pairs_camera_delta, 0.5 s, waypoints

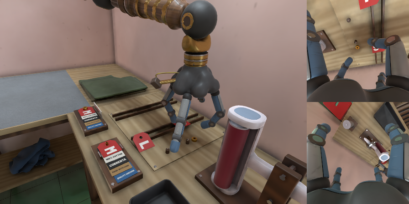R 310 -12 152, -3 89 45, -48 -41 77, 195, tips 0 -110 179, 109 0 179, 0 109 179, -109 0 179. L 115 62 532, 3 89 45, -89 -18 41, 72, tips 0 53 178, 144 0 159, 0 -39 171, -142 0 161. Camera 365, 3 -89 -45

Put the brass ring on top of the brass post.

R: position x=+0 y=+0 z=+0 | L: position x=+19 y=+35 z=+22 rotation rx=+0.1 ry=+2.9 rz=+4.0 grip=-36 thumb thumb_x=+0 thumb_y=-23 thumb_z=-16 index index_x=+2 index_y=+0 index_z=-2 middle middle_x=+0 middle_y=+14 middle_z=-8 ring ring_x=-4 ring_y=+0 ring_z=-4
